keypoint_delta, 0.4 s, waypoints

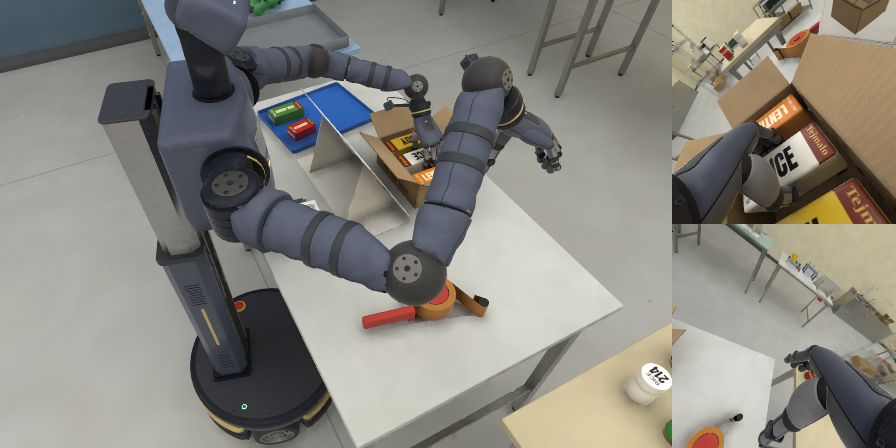R 318 579 661, 0 100 0, 98 0 18, 96, tips 15 -12 123, 21 106 124, 4 106 125, -13 107 122, -28 104 102. L 241 955 1118, -3 100 0, -41 -2 91, 52, tips 16 -11 124, 21 -78 126, 4 -78 125, -13 -78 122, -27 -77 109. Base. Camera 1024, -2 75 67, 100 3 0

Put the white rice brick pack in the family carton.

R499500499501500500501500500 L500504499506499486494499513t499463491i499520496m500512497r500504500l500502500
